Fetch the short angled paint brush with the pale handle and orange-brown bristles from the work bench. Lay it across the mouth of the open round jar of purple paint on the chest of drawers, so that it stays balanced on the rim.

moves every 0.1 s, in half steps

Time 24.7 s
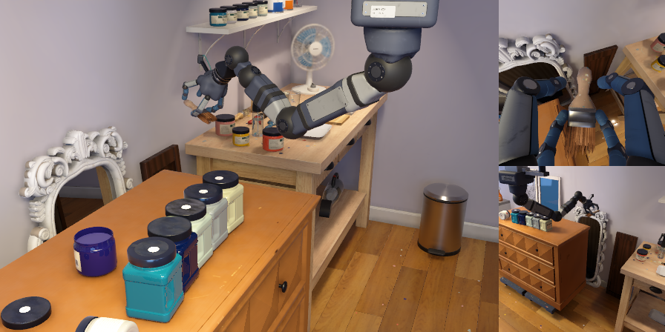C521 R460616697447567552583552517070t500457646i543500647m500543647r457500646e533612626

B496500501
B495500502
B494500503
Rm493490498 B493500503
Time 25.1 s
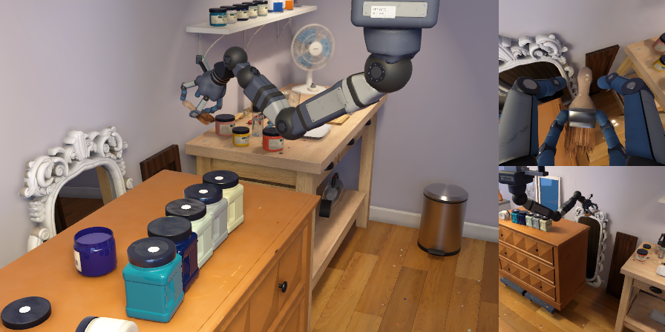C521 R459616695447567552583552518070t500457646i543500647m500543646r457500646e532612624

B491500504
Rr509507498 B490500504
B490500504
B490500504
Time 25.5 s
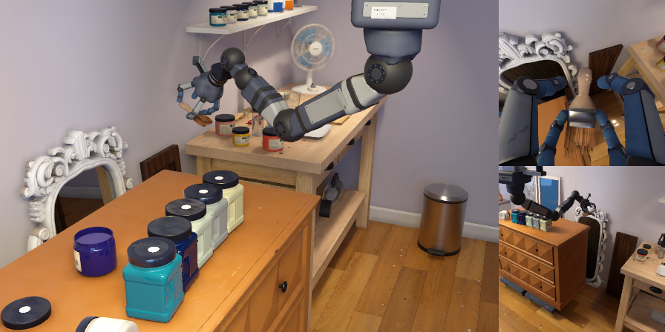C521 R457616689446567551583552519070t500457646i543500647m500543646r457500646e531612619

Rm493490499 B490500504
B490501504
B491501504
B492500504
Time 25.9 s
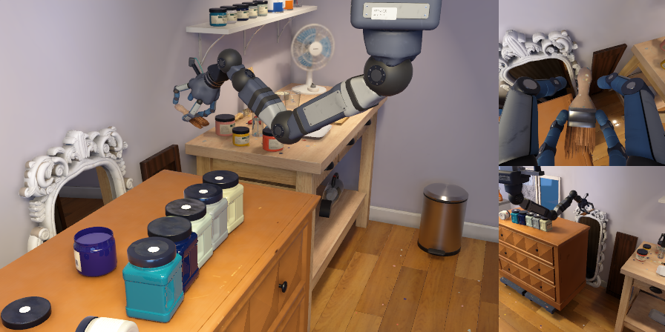C521 R454616683445567550583552520070t500457646i543500647m500544647r457500646e529612614

B493499503
Rr509507499 B494500503
B495500502
B497500501
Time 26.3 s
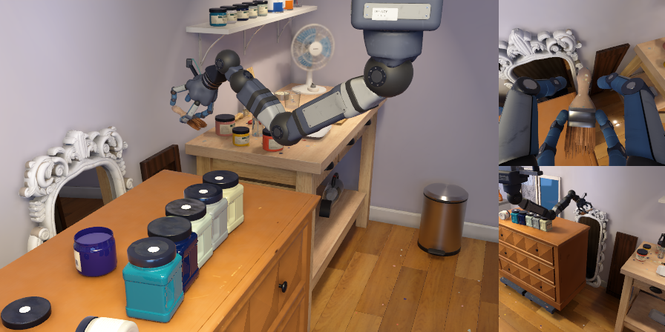C521 R453616679445567550583553521070t500457646i543500647m500543647r456500647e528612611

Rm493490497
B499500501
B498500501
Rr511506497 B496500501
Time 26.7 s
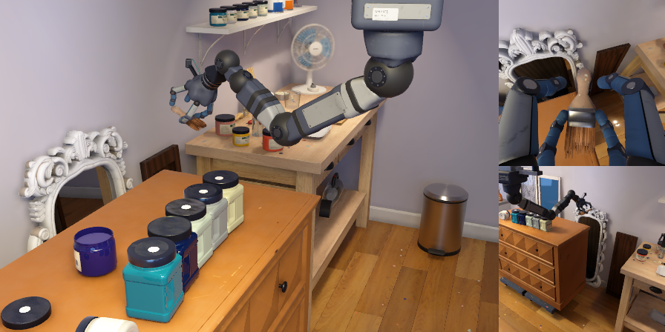C521 R453616678445567550583552521069t500457646i543500647m500543647r456500647e528612610

B495500502
B493500503
B492500503
B491500504
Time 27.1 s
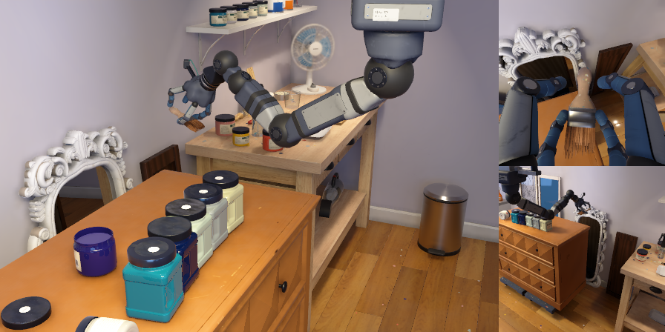C521 R451616675445567549582552521070t500457646i543500647m500543646r457500647e527612607

B491500504
B490500504
B490500504
B490500505
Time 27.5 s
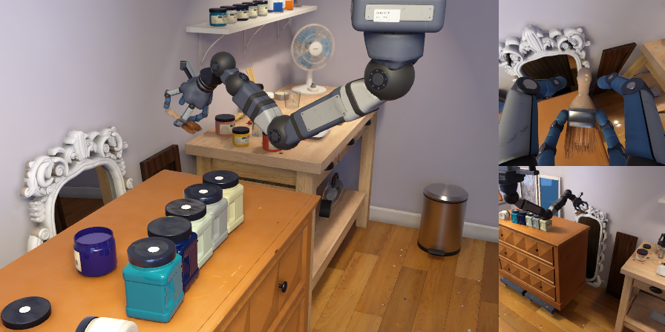C521 R449616669444567549582552522070t500457646i543500647m500543646r457500647e526612603

B490500504
B491500504
B492500503
B493500503
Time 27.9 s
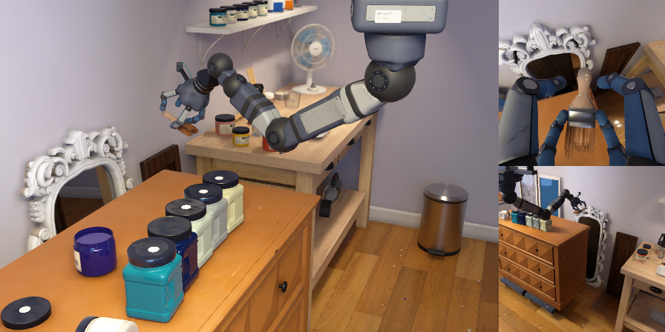C521 R447616663443567548582552523070t500457646i543500647m500543646r457500647e525612598

B494500503
B495500502
hold
hold
